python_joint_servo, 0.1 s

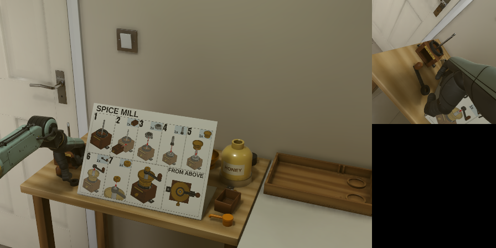R joints -8 6 85 -4 -50 -13, 629 71 42, 9 -19 -98, 95 32 3, 29, tips 22 23 129, 22 90 130, 8 53 90, -13 48 80. Torso joints 837. Base. Camera -384 -839 848, 81 40 -43, 45 -89 2
arm.servo_j([-0.136, 0.103, 1.477, -0.062, -0.879, -0.235])
arm.gripper.move(0.029)
arm.move_thumb(0.022, 0.023, 0.129)
arm.move_index(0.022, 0.090, 0.130)
arm.move_middle(0.008, 0.053, 0.090)
arm.move_ring(-0.013, 0.048, 0.080)
torso.move(0.837)
base.move(0.000, 0.000, 0.000)

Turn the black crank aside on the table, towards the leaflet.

arm.servo_j([-0.132, 0.109, 1.429, -0.059, -0.842, -0.237])
arm.gripper.move(0.024)
arm.move_thumb(0.022, 0.026, 0.129)
arm.move_index(0.022, 0.085, 0.130)
arm.move_middle(0.008, 0.052, 0.090)
arm.move_ring(-0.014, 0.048, 0.080)
